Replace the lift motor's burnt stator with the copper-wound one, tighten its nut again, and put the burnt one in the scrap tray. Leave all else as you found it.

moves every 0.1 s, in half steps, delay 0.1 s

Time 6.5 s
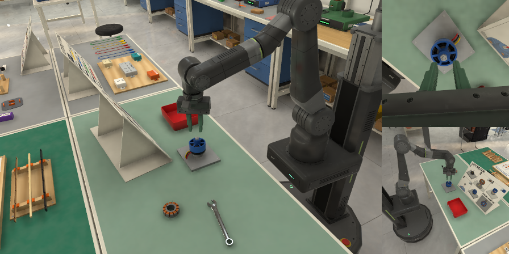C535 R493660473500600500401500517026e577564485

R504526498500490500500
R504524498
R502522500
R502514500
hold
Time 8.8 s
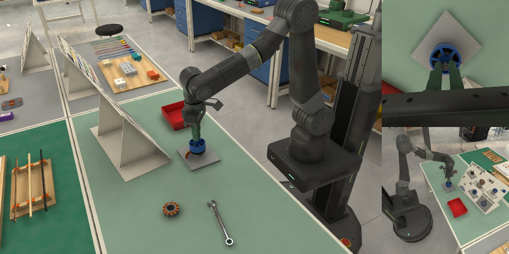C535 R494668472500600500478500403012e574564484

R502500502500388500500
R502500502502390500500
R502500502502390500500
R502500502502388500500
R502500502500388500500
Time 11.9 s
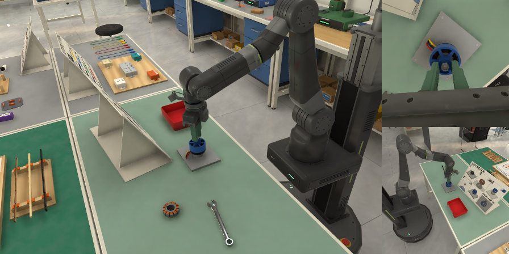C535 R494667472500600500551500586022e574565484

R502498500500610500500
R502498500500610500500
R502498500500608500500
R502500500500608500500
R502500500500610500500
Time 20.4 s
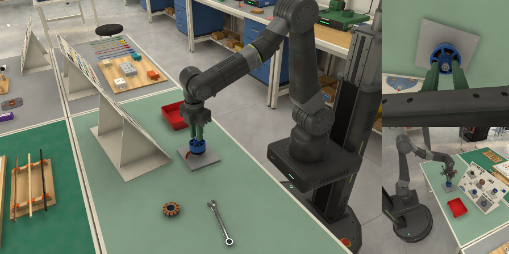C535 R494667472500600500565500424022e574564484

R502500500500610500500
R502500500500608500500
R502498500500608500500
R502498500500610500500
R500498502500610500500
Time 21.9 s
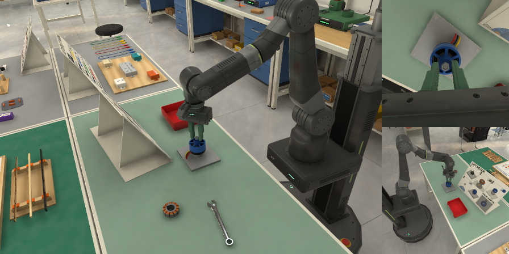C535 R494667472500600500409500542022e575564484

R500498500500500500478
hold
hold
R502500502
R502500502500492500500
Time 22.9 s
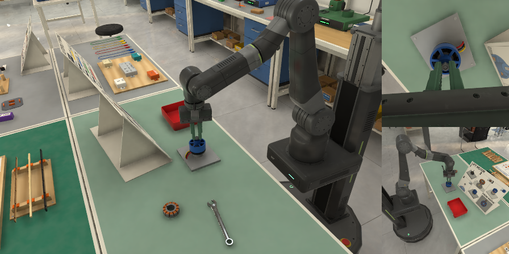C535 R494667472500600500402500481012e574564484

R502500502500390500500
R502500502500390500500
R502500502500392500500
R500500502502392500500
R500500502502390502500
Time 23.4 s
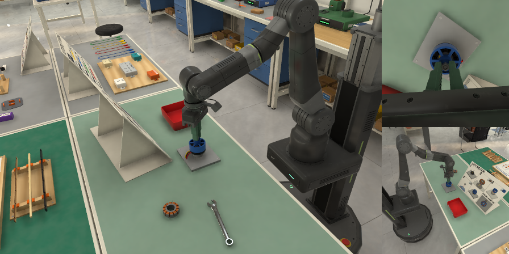C535 R494667472500600499462500407012e574564484

R500500500500390502500
R500500500500390500500
R500500500500390500500
R500500500500390500500
R500500500500392500500
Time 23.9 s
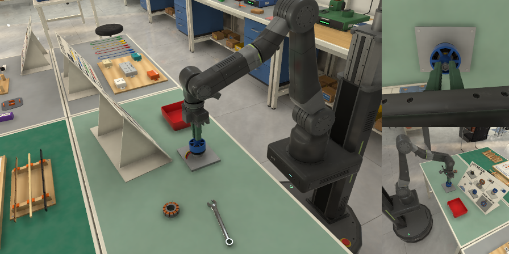C535 R494667472500600500559500419012e574564484

R502500500500392500500
R502500500500390502500
R502500500500390500500
R502500500500390500500
R502500500500390500500
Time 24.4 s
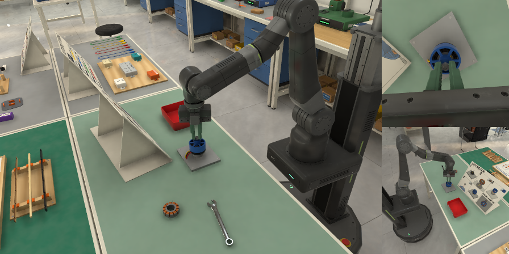C535 R494667472500600500600500506012e574564484

R502500500500392500500
R502500500500392500500
R502500500500390500500
R502500500500390500500
R502500500500390500500
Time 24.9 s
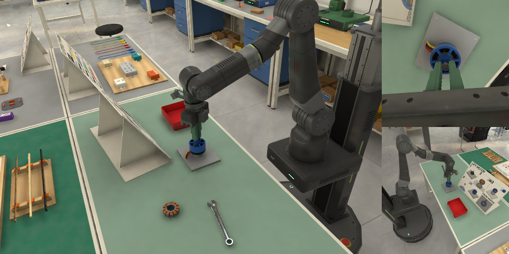C535 R494667472500600501548500588012e574564484

R502500500500398500500
R502500502500436500500
R502500502500476500500
hold
hold
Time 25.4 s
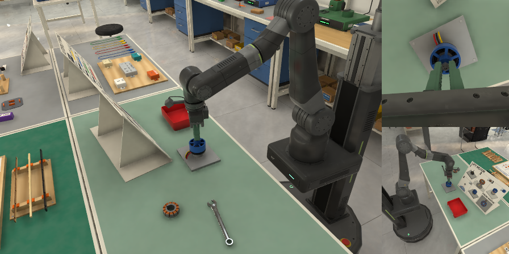C535 R494667472500600500491500600012e575564484

R502500500500500500514
R502500500500500500510
hold
hold
R500498500500508500500
R500498502500546500500
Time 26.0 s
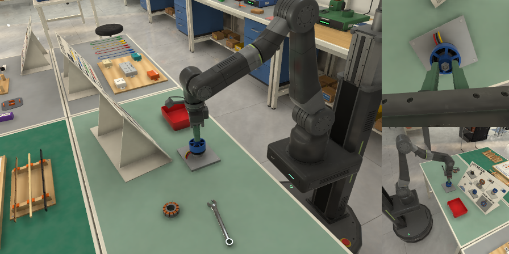C535 R494667472500600500491500600022e575564484

R502498502500586500500
R502498500500604500500
R502498500500608500500
R502500500500610500500
R502500500500610500500
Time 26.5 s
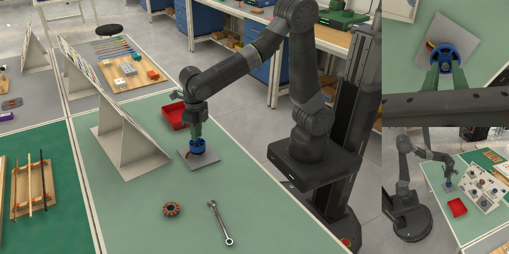C535 R494667472500600500559500581022e574564484

R502500500500610500500
R502498500500610500500
R502498500500608500500
R502498500500608500500
R502500500500610500500
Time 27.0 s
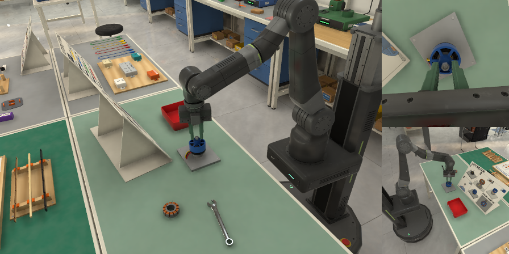C535 R494667472500600500600500493022e574564484

R502500502500610500500
R500498502500608500500
R500498500500608500500
R502500500500610500500
R502500500500610500500
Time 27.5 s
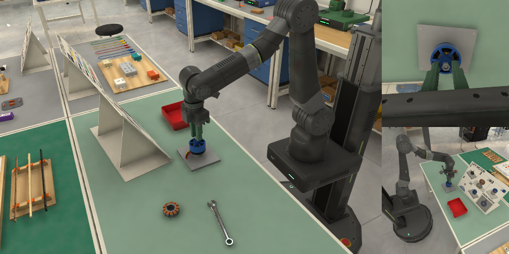C535 R494667472500600500548500412022e574564484

R502498500500610500500
R502498500500610500500
R502498500500608500500
R502498500500608500500
R500498500500610500500
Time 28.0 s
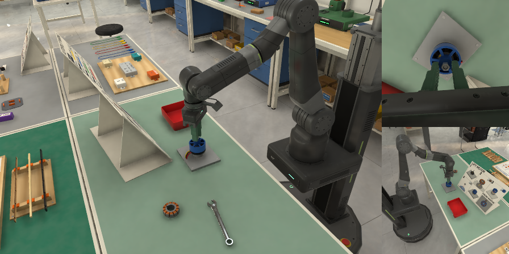C535 R494667472500600500451500413022e574564484

R500500500500610500500
R502500500500610500500
R502500500500608500500
R502498502500608500500
R502498502500602500500
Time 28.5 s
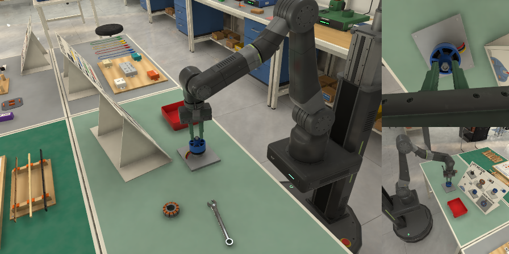C535 R494667472500600500400500494022e574565484

R502498500500566502500
hold
hold
hold
R502500502500500500478
hold
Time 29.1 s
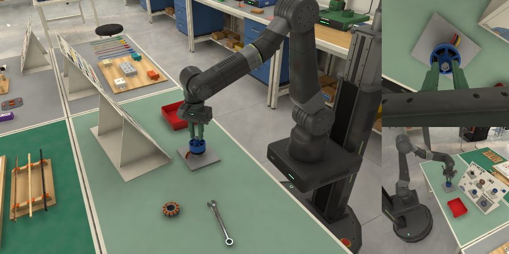C535 R494667472500600500409500542022e575564484

hold
R500498500
hold
hold
R500498500500476500500
R500498500500432500500
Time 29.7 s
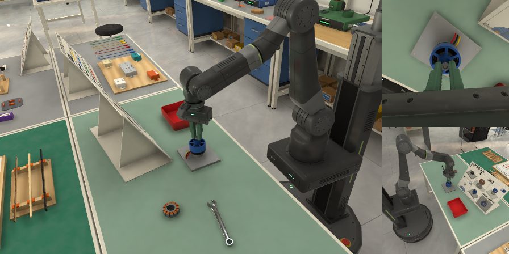C535 R494667472500600500409500542012e575564484

R500498500500402500500
R500498500500392500500
R502498500500392500500
R502498500500390500500
R502498500500390500500
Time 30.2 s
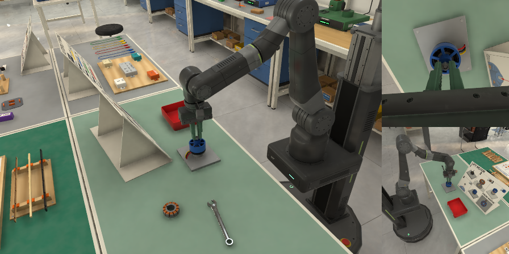C535 R494667472500600500407500463012e574564484

R502498500500390500500
R502498500500392500500
R502498500500392500500
R502498500500390500500
R502498500500390500500
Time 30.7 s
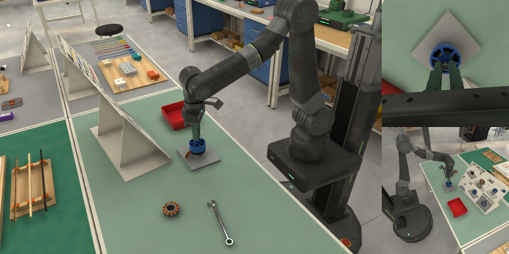C535 R494667472500600500482500402012e574564484

R502498500500390500500
R502498502500392500500
R502498502500392500500
R502498502500390500500
R502498502500390500500
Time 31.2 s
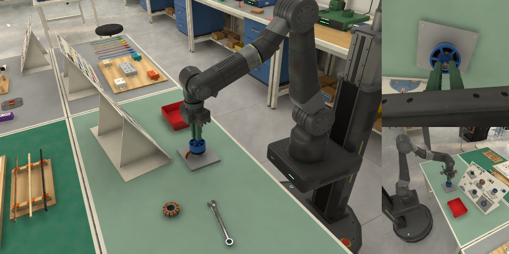C535 R494667472500600500573500432012e574564484

R502498502500390500500
R502498502500390500500
R502498502500392502500
R502498502500392502500
R500498502500390500500
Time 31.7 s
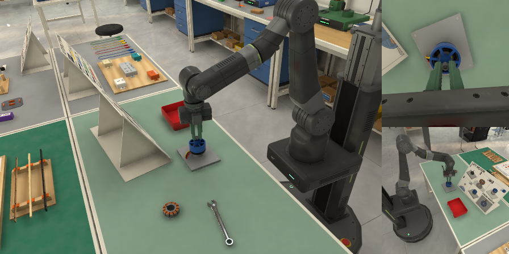C535 R494667472500600500597500526012e574564484

R500498502500390500500
R500498502500390502500
R500498502500390502500
R500498502500392502500
R500498502500416502500
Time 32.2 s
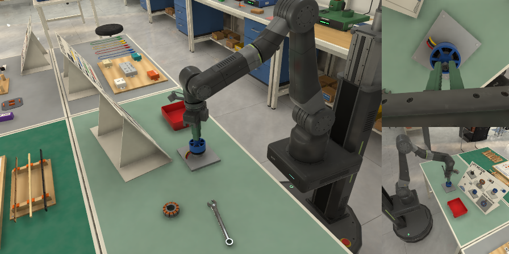C535 R494667472501600500529500596012e574564484

R500498502500458502500
hold
R500498502500498500500
hold
hold
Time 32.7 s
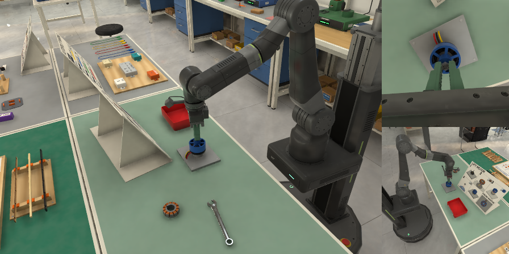C535 R494667472500600500491500600012e574564484

R500498500500502502514
R500498500500502502510
hold
hold
R502498502500524500500
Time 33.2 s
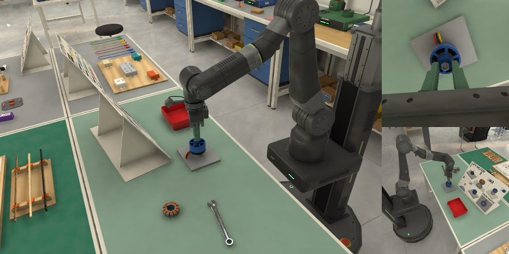C535 R494667472500600500491500600022e575564484

R502498502500566500500
R500500500500598500500
R502500500500608500500
R502500500500610500500
R502498500500610500500
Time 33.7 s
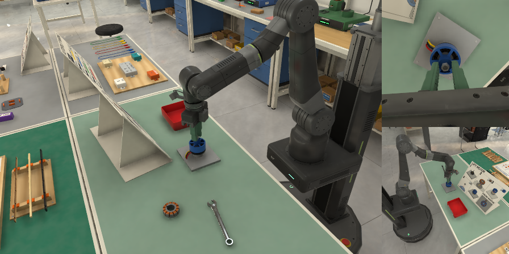C535 R494667472500600500559500581022e574564484

R502498500500610500500
R502498500500610500500
R502500500500608500500
R502500500500608500500
R502498500500610500500
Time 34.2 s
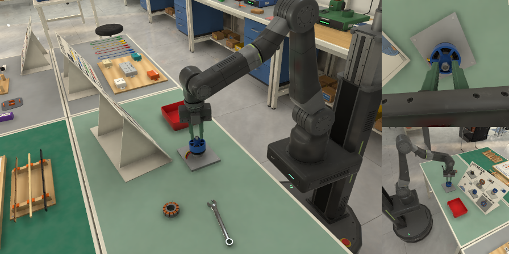C535 R494667472500600500600500494022e575564484

R502498500500610500500
R500498500500608500500
R500500502500608500500
R502500502500610500500
R502498500500610500500
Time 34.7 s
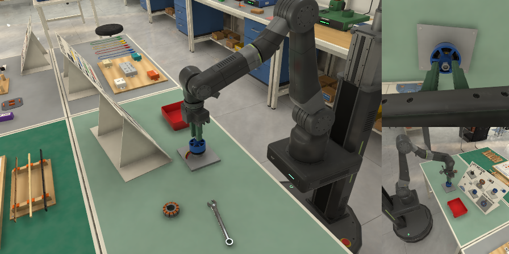C535 R494667472500600500548500412022e574564484

R502498500500610500500
R502498500500610500500
R502500500500610500500
R502498500500608500500
R502500500500608500500
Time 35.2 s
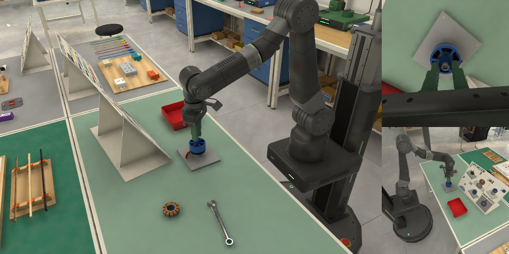C535 R494667472500600500451500413022e574564484

R502498500500610502500
R502500500500610502500
R502498502500608500500
R500498502498608500500
R500498500500610500500
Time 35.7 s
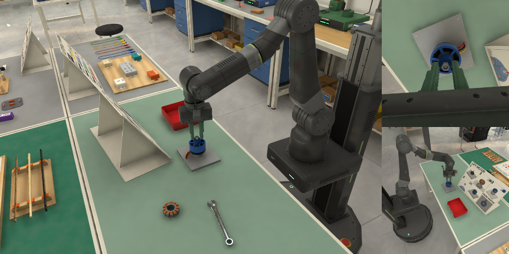C535 R494667472500600500400500494022e575564484

R502500500500586500500
R502500500500542500500
hold
hold
R502498500500500502478
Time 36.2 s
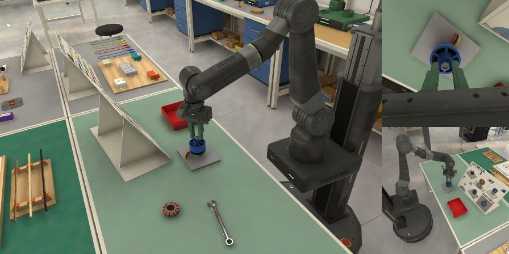C535 R494667472500600500409500542022e574564484

hold
R502498500500500500500
hold
hold
hold
